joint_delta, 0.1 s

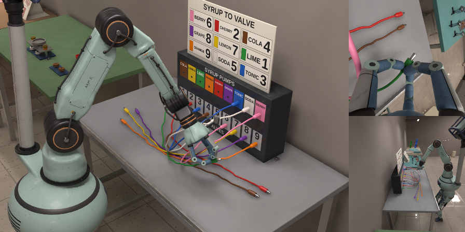R joints 18 20 127 97 -32 15, 398 -274 135, 16 -62 -77, -76 -57 31, 3, tips 0 -15 134, 1 1 124, -6 11 133. Torso joints 305. Base. Camera -477 -1204 1101, 52 68 -52, 79 -61 0

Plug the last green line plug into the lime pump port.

R530553478493496550497t500512492i499499501m509487490 B500500500
